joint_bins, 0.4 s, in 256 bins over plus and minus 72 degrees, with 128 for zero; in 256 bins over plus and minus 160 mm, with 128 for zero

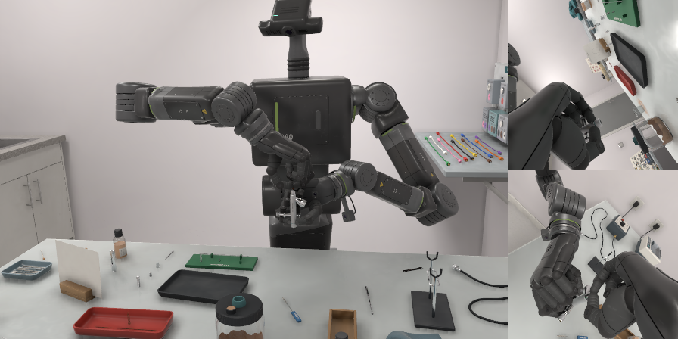R joints 102 36 -95 95 124 -58 -41, 441 -38 218, 0 5 -100, -4 100 5, 0, tips 18 40 106, 19 53 108, 6 44 66, -10 42 58, -22 41 53. L joints 27 25 -45 122 38 -39 -78, 446 -45 152, 91 -33 -24, 34 94 0, 0, tips 18 -35 106, 19 -55 108, 7 -45 63, -10 -43 56, -22 -42 51. Torso joints 368. Base. Camera 1378 -68 502, -97 -5 -24, -4 100 -4

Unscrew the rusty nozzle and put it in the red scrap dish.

119 110 138 98 141 86 72 1 128 128 128 128 128 128 128 128 128 128 128 128 128 128 128 127 128 128 128 128 129 127 0 128 128 128 128 128 128 128 128 128 128 128 128 128 128 128 131 128 128 128
